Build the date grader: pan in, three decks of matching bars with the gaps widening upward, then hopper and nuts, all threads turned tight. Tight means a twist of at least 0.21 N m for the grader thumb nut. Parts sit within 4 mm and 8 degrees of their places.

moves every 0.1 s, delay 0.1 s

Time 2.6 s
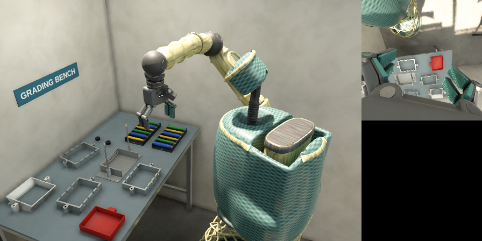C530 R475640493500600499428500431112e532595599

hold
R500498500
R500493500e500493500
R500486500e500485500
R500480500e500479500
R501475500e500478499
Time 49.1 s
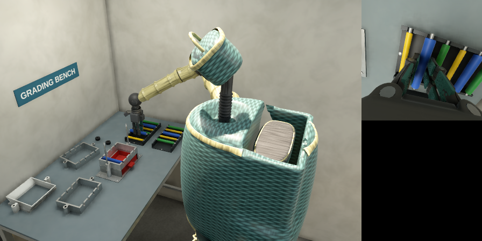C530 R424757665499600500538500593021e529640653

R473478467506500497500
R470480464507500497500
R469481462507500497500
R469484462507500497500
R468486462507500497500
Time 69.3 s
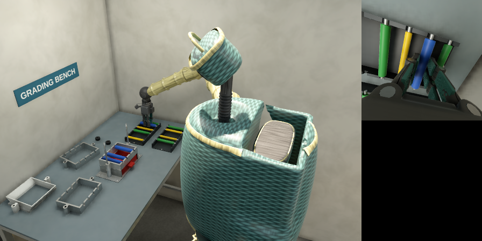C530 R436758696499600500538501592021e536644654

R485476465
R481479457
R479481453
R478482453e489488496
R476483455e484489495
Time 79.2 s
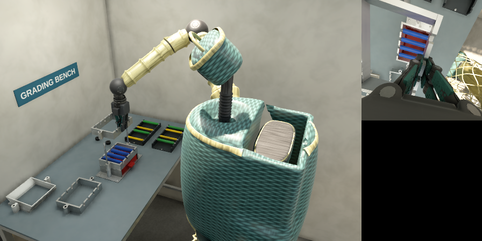C530 R418702588498600500592502461008e518586627

R503500498501499501500
hold
hold
hold
R500503499501500502500
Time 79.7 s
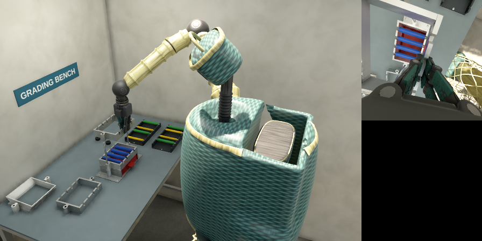C530 R421704586498600500593502462008e519586628

R500508499
R500510499501500502500
R499510499
R500516499
R500525499
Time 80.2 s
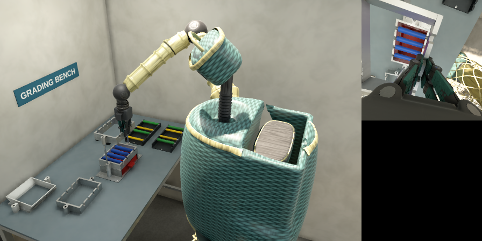C530 R421710586497600501593503462008e516587628

R500534500
R499539500
R500541500
R500539499
R501534500
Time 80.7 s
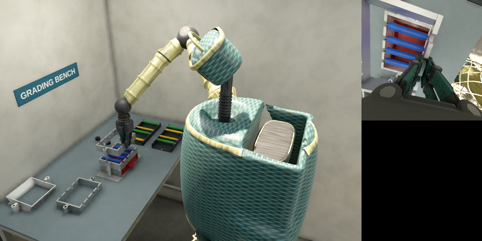C530 R420728586497600501593503462008e506594628

R500526500
R500517499
R501511499
R500504500
hold
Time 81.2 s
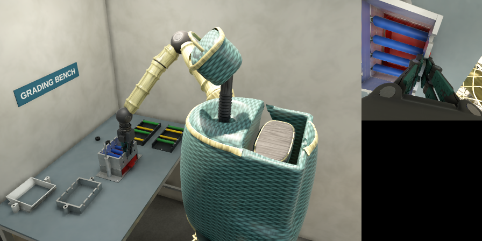C530 R421742586497600501593503462008e499600628

hold
R500500499500501501512
hold
hold
hold
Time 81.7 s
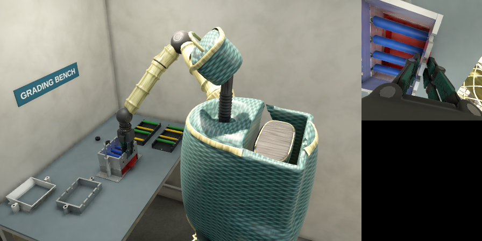C530 R420742586497600501592503462020e498601628

hold
R500499500
R500493500
R501483500
R504476502500497500500
R508475505500493499500
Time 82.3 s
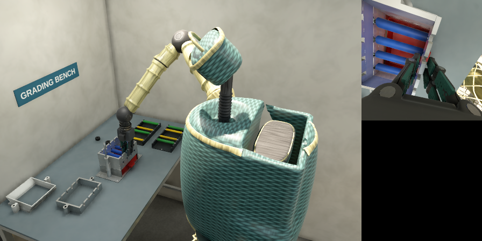C530 R421739586496600501592504461020e501599628

R515481515500486499500e532501515
R524490527500479499500e543509524
R532499536500474500507
R534506538500472500500
R532511538500472499500
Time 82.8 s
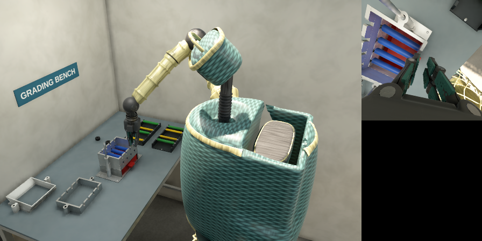C530 R431731597497600500600503491021e520600637

R530514538501472499500
R529517538501472499500
R530519538501472499500
R529519538500472499500
R528519537500472499500
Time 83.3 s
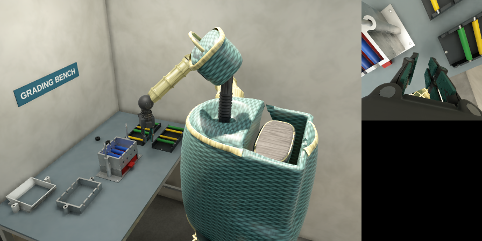C530 R448739618498600499591502542027e544612647

R529519538501472499500
R529518537501472500500
R528517536501473500500
R526516532501475500500
R521516526501479499500
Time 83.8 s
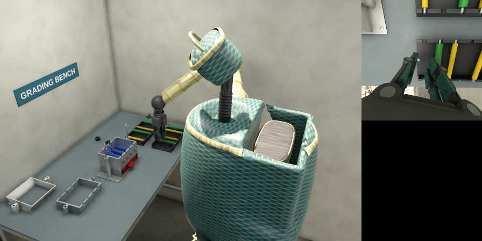C530 R464749638499600499559502581027e565625651

R513513517501485500500
R506509508501491500500
R502504502
hold
hold
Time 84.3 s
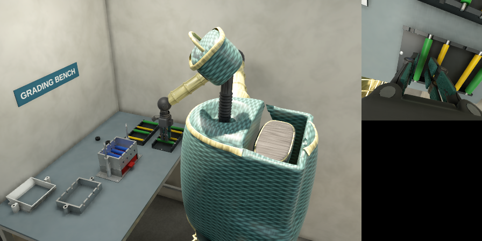C530 R470755647499600499538501593027e571631652

hold
R500506500
R500512500
R500514500
R499511499
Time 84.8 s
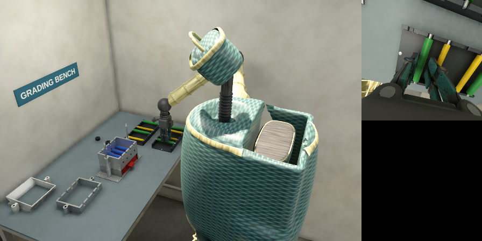C530 R470758647500600500538501593027e570631652

R500507499
R500504499501500500485
hold
R500501499
hold
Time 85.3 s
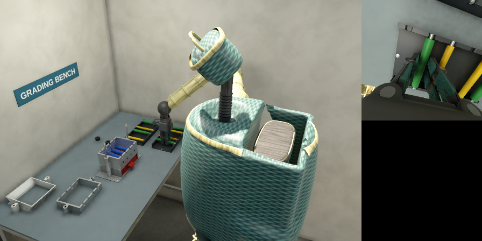C530 R470762647500600500538500593017e567632653

hold
R500500499500500500494
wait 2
R500489499e510503500
R498477498e515501499
R492471491498500501500e507492497
R484471481497500501500e494487497
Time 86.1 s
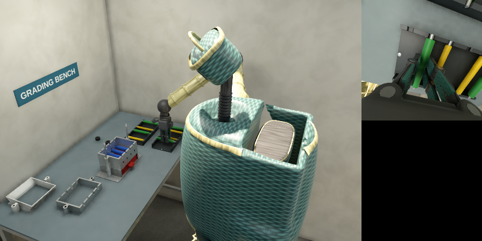C530 R470759647500600500538500593017e570632653

R475472472497500501500e484486498
R469473466496500501500e475483498
R468475463495500501500
R468476463495500502500
R468477463495500502500
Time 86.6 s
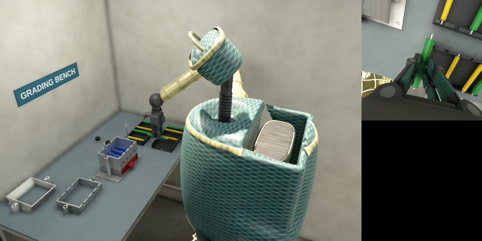C530 R457743632498600494538507592017e561623651

R467478463495500502500
R467479461495500502500
R467481461495500503500
R465485461495500503500
R463490462495500502500
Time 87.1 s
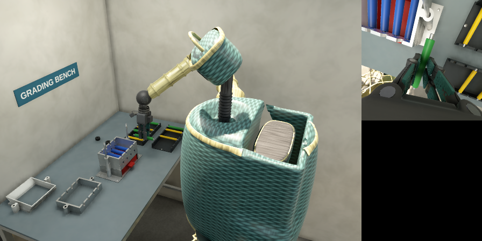C530 R439732612494599486537515592017e544615648

R460494463495500502500
R458496464495501502500
R457498466495501503500
R457499467495500503500
R459502469495500503500
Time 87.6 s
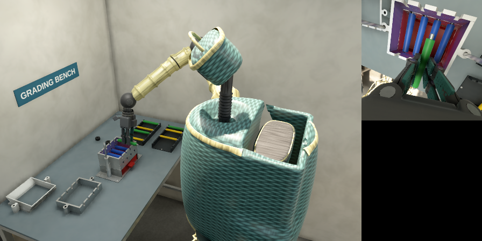C530 R418729593491597478537524590017e521612643

R463504473496500502500
R472506480497500502500
R482507487498500502500
R492505494
hold
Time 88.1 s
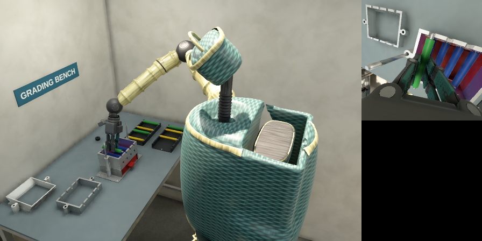C530 R402731580489595472536530588017e504616638

hold
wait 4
R500500500
hold
hold
R499506500
